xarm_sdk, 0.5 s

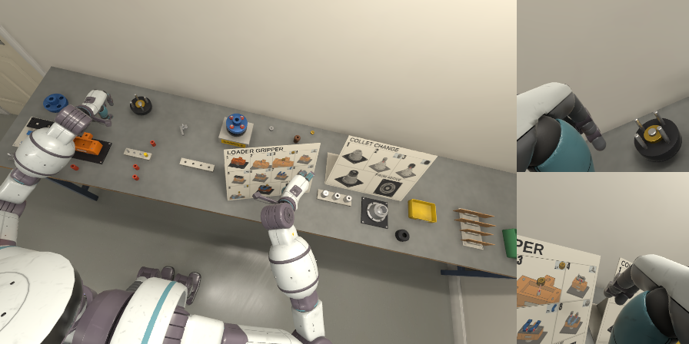R 568 -517 246, 30 -17 -94, 81 -48 35, 119, tips 21 -14 152, 30 130 154, 6 130 155. L 752 356 180, 27 9 -96, -93 -25 -28, 21, tips 21 -29 153, 23 -86 155, 8 -54 93. Base. Camera 231 -329 1169, 37 -3 -93, 20 -97 11
right.set_servo_cartesian([567.5, -517.3, 245.8, 159.8, -0.6, 59.7])
right.set_gripper_position(850)
right.move_thumb(21.3, -13.5, 151.9)
right.move_index(29.9, 129.6, 153.6)
right.move_middle(5.8, 130.3, 154.5)
left.set_servo_cartesian([752.4, 356.3, 180.0, -163.6, 0.9, -74.5])
left.set_gripper_position(148)
left.move_thumb(21.3, -29.3, 153.1)
left.move_index(22.7, -86.4, 154.8)
left.move_middle(8.3, -54.4, 92.5)
base.move(0.0, 0.0, 0.0)

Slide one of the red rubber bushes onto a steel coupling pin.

right.set_servo_cartesian([567.5, -517.4, 245.9, 159.8, -0.4, 59.6])
right.move_thumb(21.3, -13.4, 152.0)
right.move_index(30.0, 129.5, 153.6)
right.move_middle(5.7, 130.2, 154.5)
left.set_servo_cartesian([638.5, 413.7, 188.5, -163.0, 1.0, -64.5])
left.set_gripper_position(151)
left.move_thumb(21.5, -29.7, 153.2)
left.move_index(22.5, -86.9, 154.8)
left.move_middle(8.3, -54.4, 92.6)
base.move(0.1, -0.1, 0.0)
